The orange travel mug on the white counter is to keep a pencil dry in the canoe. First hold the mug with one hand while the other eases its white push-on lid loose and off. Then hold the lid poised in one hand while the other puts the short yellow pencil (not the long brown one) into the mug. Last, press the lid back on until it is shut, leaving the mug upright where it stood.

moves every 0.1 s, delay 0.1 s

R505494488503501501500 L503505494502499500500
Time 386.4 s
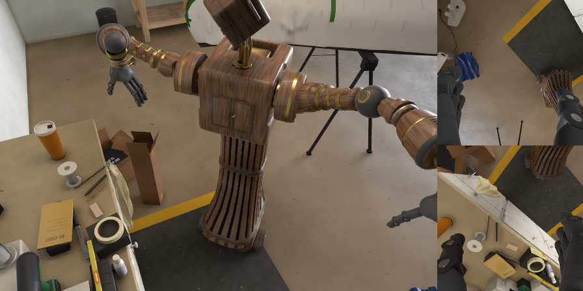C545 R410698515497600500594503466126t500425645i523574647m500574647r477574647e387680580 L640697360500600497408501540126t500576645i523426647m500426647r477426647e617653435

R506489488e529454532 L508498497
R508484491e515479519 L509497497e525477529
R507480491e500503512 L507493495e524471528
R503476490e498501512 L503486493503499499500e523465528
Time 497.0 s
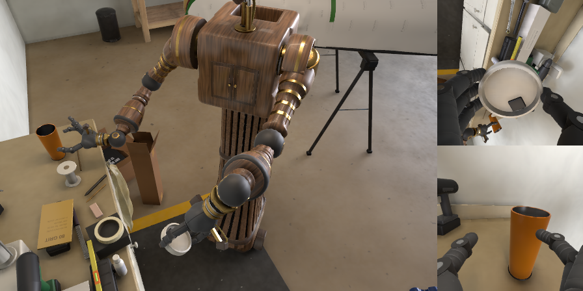C545 R334751507400495492493478597079t500445645i523603629m500541643r477603629e420729579 L477697357439579492437446443079t500549645i523460646m500453646r477458647e542689425

R518491462525483511500t500510497m500489492
R516494462525482511500t500510493m500490497
R513497462525482512500t500510490m500494499
R510500462525482513500t500513486m500494499
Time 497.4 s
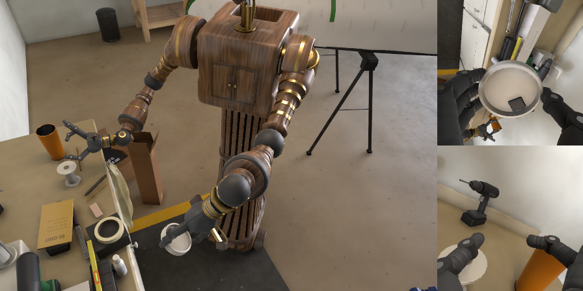C545 R343746490408490463476442577053t500456642i523603629m500527631r477603629e422729581 L477697357439579492437446443079t500549645i523460646m500453646r477458647e542689425

R505504462525482513500t500511490m500495500
R501507461524482513500t500509494
R497509462524482513500t500506498m500498500
R494510463524481513500t500505500
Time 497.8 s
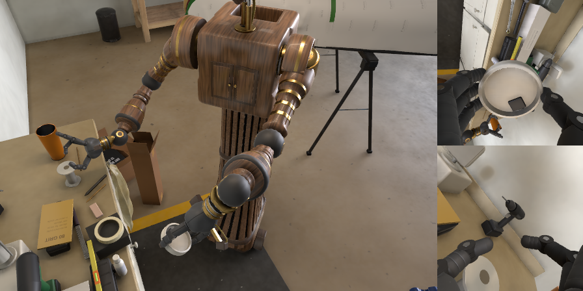C545 R348746470426494433473412538031t500471628i523603629m500520631r477603629e418728578 L477697357439579492437446443079t500549645i523460646m500453646r477458647e542689425

R492511465524480513500m500499499
R489511468523481513500t500506499i500498502m500494497r500498501
R487509474519484512500t500504500i500499500m500500501r500499500
R487507481516487509500t500504498i500498501m500494497r500499501
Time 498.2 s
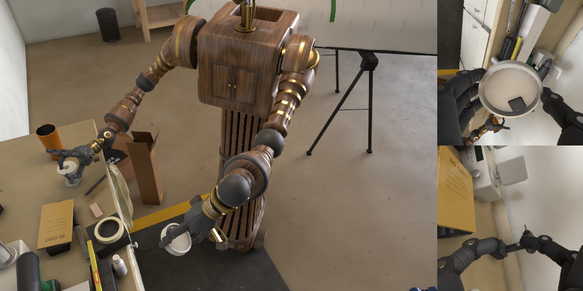C545 R348749456446507416483401503026t500475629i523602629m500519630r477602630e413726572 L477697357439579492437446443079t500549645i523460646m500453646r477458647e542689425

R488507486514488508500t500501500i500501499m500503501r500502499
R487507490512491507500t500501501i500502498
R489502494508495505500t500500501i500503498
R493499494503496503500i500504496
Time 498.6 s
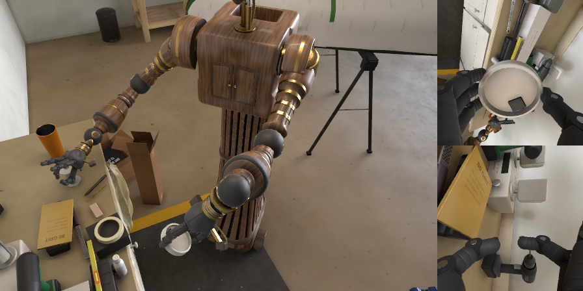C545 R347752448462520410497402479022t500478628i523599632m500518630r477603629e408724566 L477697357439579492437447443079t500549645i523460646m500453646r477458647e542689425

R495497492501497503500
R493499494501497503500i500502498
R490503499503497503500i500501499
R489504501503498503500
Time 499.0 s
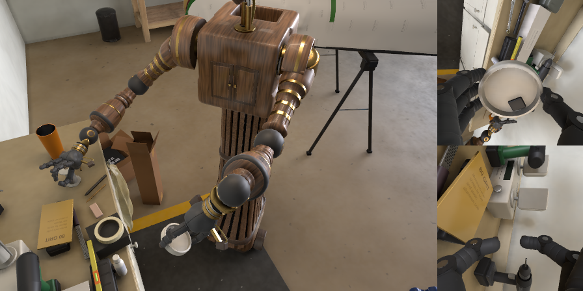C545 R347750445467523408502403475024t500478629i523602629m500520630r477602630e407724563 L477697357439579492437446443079t500549645i523460646m500453646r477458647e542689425

R491502499503498503500
R493500496503498503500
R493498494503498504500
R493498494503498504500
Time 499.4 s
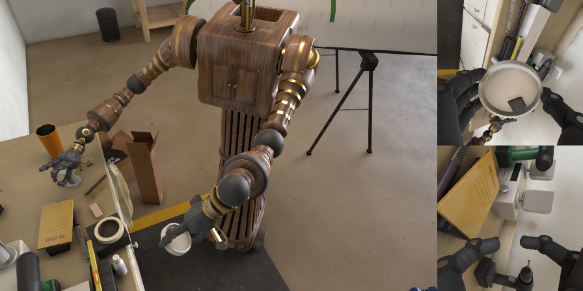C545 R345752446472528408506405470024t500478629i523602629m500520630r477602630e405723562 L477697357439579492437446443079t500549645i523460646m500453646r477458647e542689425

R493499494503498503500
R493500495503497503500
R489500496507493506500
R485501496514486510500
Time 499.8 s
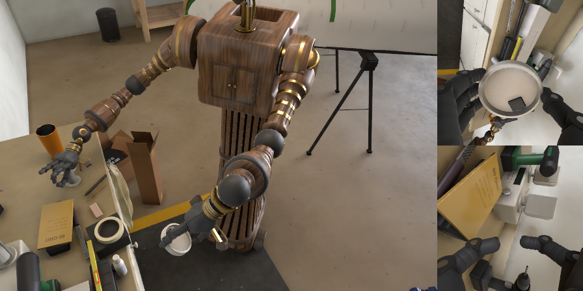C545 R345753444475531408510407465024t500478629i523602629m500520630r477602630e404722561 L477697357439579492437446443079t500549645i523460646m500453646r477458647e542689425

R483500499519480513500
R481500504521479514500
R480499510521479513500
R480499516521479512500
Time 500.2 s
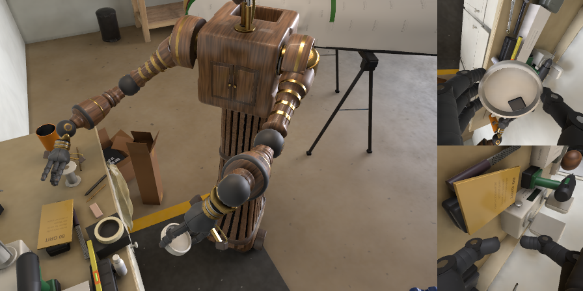C545 R343753444494552415537422449024t500478629i523602629m500520630r477602630e398717552 L477697357439579492437447443079t500549645i523460646m500453646r477458647e542689425

R480499523521479512500
R480499528521479511500
R481499532521479510500
R481501536521479511500
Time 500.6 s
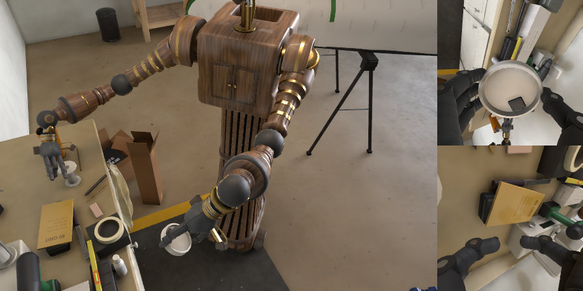C545 R340751454509576436566447446024t500478629i523602629m500520630r477602630e393711543 L477697357439579492437447443079t500549645i523460646m500453646r477458647e542689425

R481503539522478511500
R483505541522477510500
R484509542521477509500
R485514542520476509500
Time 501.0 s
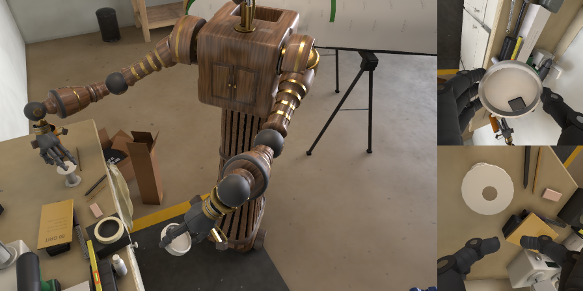C545 R337751472514594469589474462024t500478629i523602629m500520630r477602630e390706538 L477697357439579492437447443079t500549645i523460646m500453646r477458647e542689425

R486520541518475509500
R488526539517474509500
R489531538516473508500
R491535536514473507500
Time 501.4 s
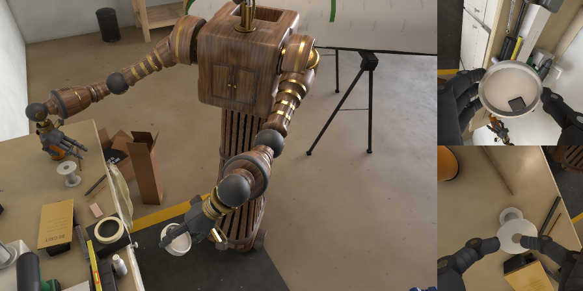C545 R336758490510600500599490495024t500478629i523602629m500520630r477602630e391708540 L477697357439579492437447443079t500549645i523460646m500453646r477458647e542689425

R492536530511475507500
R493534524509479506500
R492527517506486504500
R490520510503493503500
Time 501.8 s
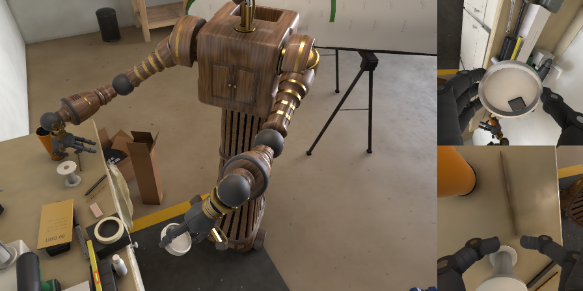C545 R338772504499598519593494535024t500478629i523602629m500520630r477602630e396714548 L477697357439579492437446443079t500549645i523460646m500453646r477458647e542689425

R490513505502497502500
hold
hold
R489504501
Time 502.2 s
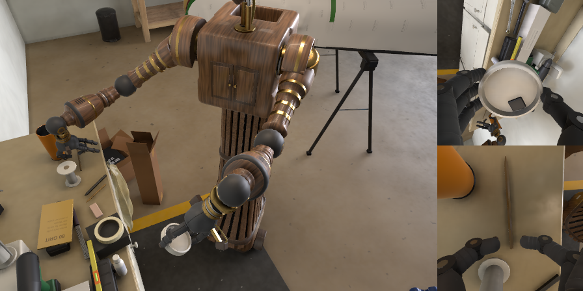C545 R339775506497598521591494541024t500478629i523602629m500520630r477602630e396715548 L477697357439579492437446443079t500549645i523460646m500453646r477458647e542689425

hold
R488506502
R488509503
R488514506
R488519509499502502500
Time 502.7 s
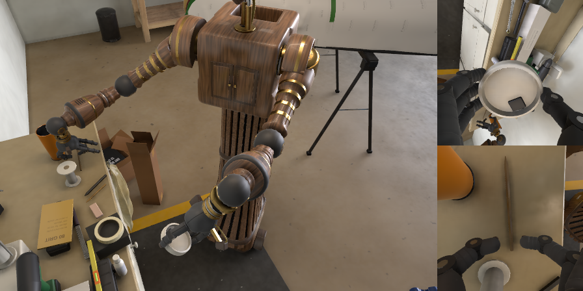C545 R338777507497598521591494541024t500478629i523602629m500520630r477602630e397715548 L477697357439579492437446443079t500549645i523460646m500453646r477458647e542689425

R488523511499502501500
R487525512
R487524510
R488521507
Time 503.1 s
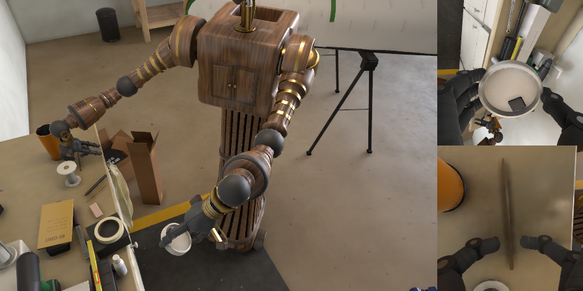C545 R337786511498598521591493540024t500478629i523602629m500520630r477602630e398717549 L477697357439579492437446443079t500549645i523460646m500453646r477458647e542689425

R489518504
R490514502
R491511501
R491508500
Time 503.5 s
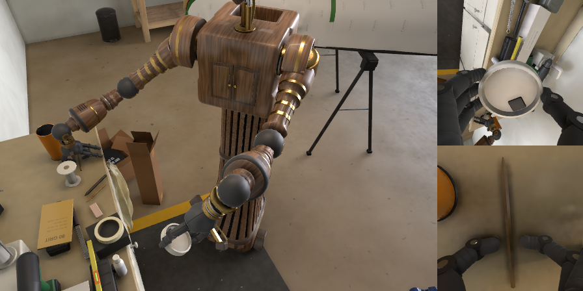C545 R337791513497598521591494540024t500479628i523602629m500520630r477602630e399718548 L477697357439579492437446443079t500549645i523460646m500453646r477458647e542689425

R492508500
hold
hold
Rt500504501m500495500
hold
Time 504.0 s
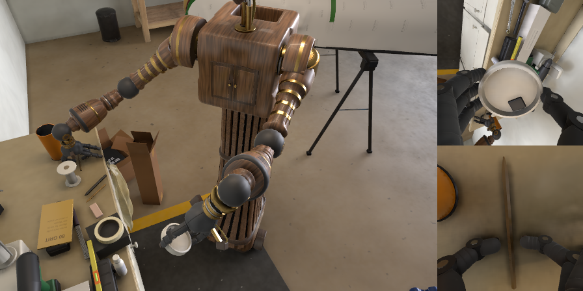C545 R336791513497598520592495540023t500479628i523602629m500520630r477602630e399718548 L477697357439579492437446443079t500549645i523460646m500453646r477458647e542689425

hold
Rt500503501m500495500
Rm500495500
Rt500502501m500495500
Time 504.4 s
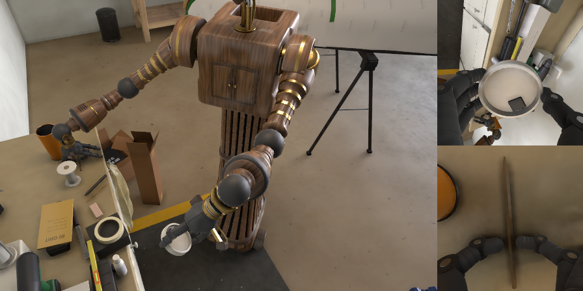C545 R336791513497598520592495540013t500483628i523602629m500514630r477602630e399718548 L477697357439579492437446443079t500549645i523460646m500453646r477458647e542689425

Rt500503501m500495500
Rt500503501m500495500
Rt500503501m500495500
Rt500504501m500495500
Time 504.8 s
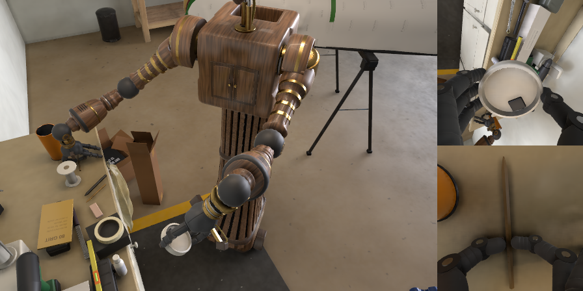C545 R336791513497598520592495540005t500485628i523602629m500508630r477602630e399718548 L477697357439579492437446443079t500549645i523460646m500453646r477458647e542689425

Rt500504501
Rt500499500m500499499
Rt500501499i500496503m500496497r500499501
Ri500494505m500495497r500495504
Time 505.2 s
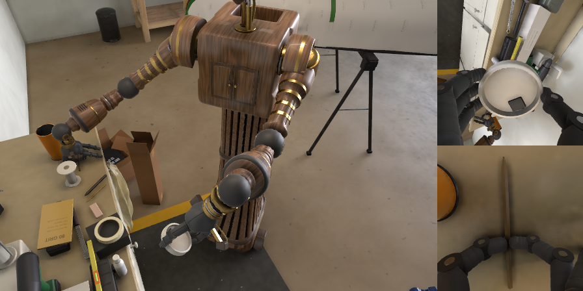C545 R337791513497598520592494540001t500487628i523602630m500506630r477602630e399718548 L477697357439579492437446443079t500549645i523460646m500453646r477458647e542689425

Rt500503499i500494505m500495497r500493506
Ri500494505r500493505
Ri500494505r500494505
R492506500i500493505r500494505
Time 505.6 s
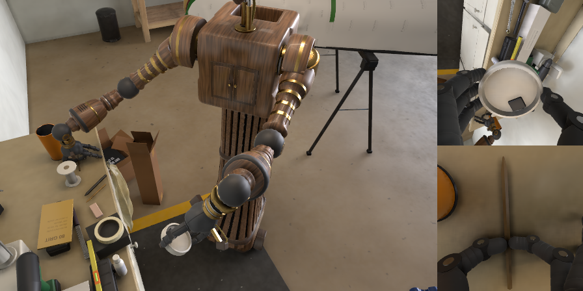C545 R337791513498598521591494540001t500487628i523594636m500506630r477598634e399718548 L477697357439579492437446443079t500549645i523460646m500453646r477458647e542689425

R491504500i500493504r500494505
R491501500i500494504
R491497500500502502500i500494503
R491490500t500501499i500496502m500496498r500498501
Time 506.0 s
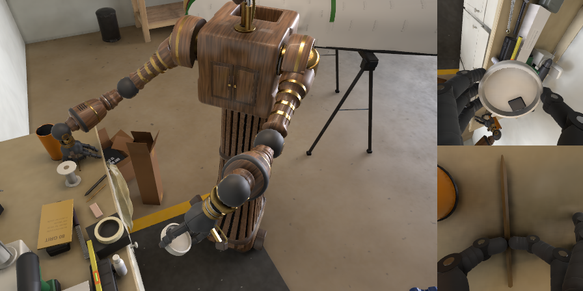C545 R337790513498598521592494540001t500487628i523587640m500506630r477593637e399718548 L477697357439579492437446443079t500549645i523460646m500453646r477458647e542689425

R492485501500503502500t500501500i500500499m500497499r500501499
R494483502501506503500i500504498r500504497
R498485503503511504500i500505497
R500491503504517505500t500502499i500504498r500506496
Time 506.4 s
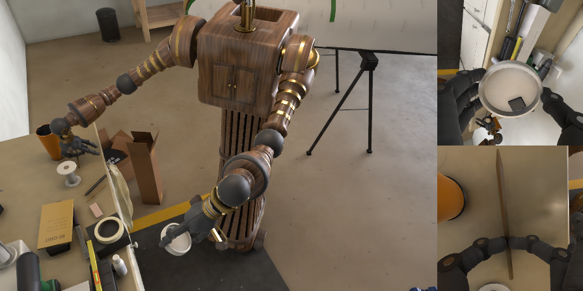C545 R338782513497597522594495534001t500487629i523587640m500505631r477590639e397716552 L477697357439579492437446443079t500549645i523460646m500453646r477458647e542689425

R502498504504521506500
R502500504504520507500
R500500504503518507500
R497501504503515506500t500503499m500496498
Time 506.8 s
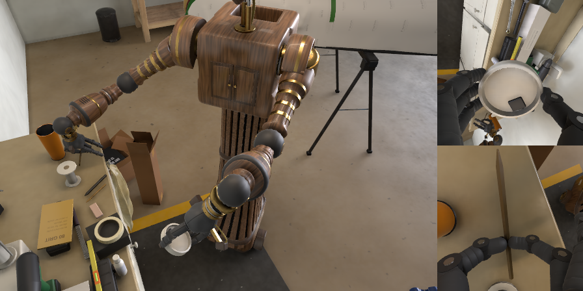C545 R344778515498596529600501504001t500487629i523590639m500505631r477595636e397716555 L477697357439579492437446443079t500549645i523460646m500453646r477458647e542689425

R495502503502511504500
R492503502501506503500t500502499m500497498
hold
hold
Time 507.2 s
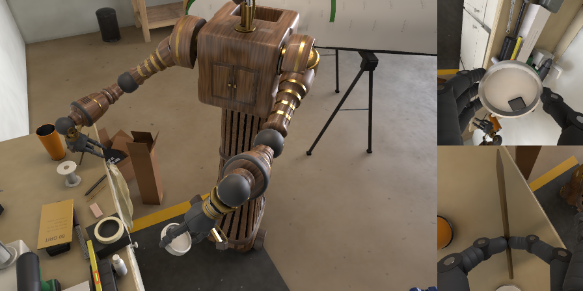C545 R346778515499595531600503494001t500487629i523590639m500505631r477595635e398716556 L477697357439579492437446443079t500549645i523460646m500453646r477458647e542689425

hold
hold
R487503501
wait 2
R488504502501501503500
R490504501501504504500
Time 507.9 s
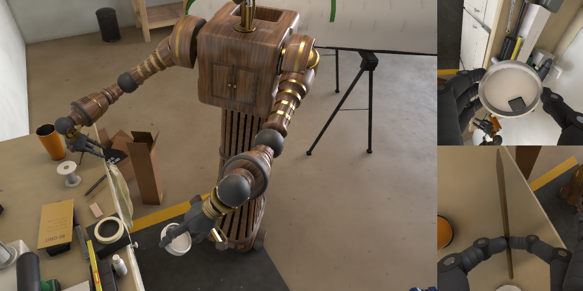C545 R346777515499595531600503494001t500487629i523590639m500506631r477595635e398716556 L477697357439579492437446443079t500549645i523460646m500453646r477458647e542689425

R493504501501507506500
R497504501501512509500
R501503500501517511500
R504503498500521512500
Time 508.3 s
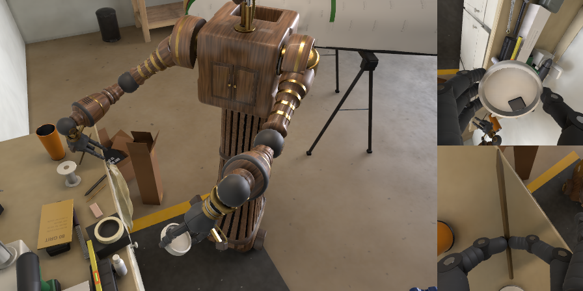C545 R348777515497595532598509484001t500487629i523590639m500506631r477595635e398716557 L477697357439579492437447443079t500549645i523460646m500453646r477458647e542689425

R507504497499524512500
R507503495498526512500m500496498
R507503493497527511500t500503499i500499501r500499500
R506503491496527510500t500503498i500497502m500495497r500499501
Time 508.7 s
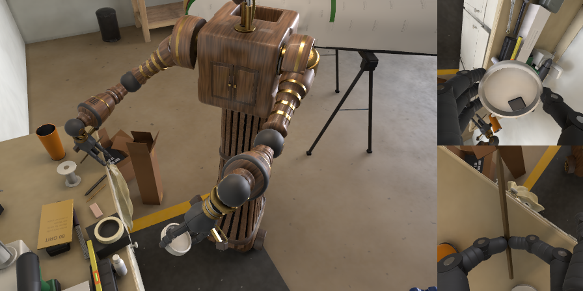C545 R356777513494594532582523448001t500487629i523590639m500505631r477595635e400718561 L477697357439579492437446443079t500549645i523460646m500453646r477458647e542689425

R505503489495528508500t500504498i500495503r500496503
R504502486494528507500m500494497r500494504
R504500483494528506500i500496502r500497502
R503499481493528505500i500497502r500498501
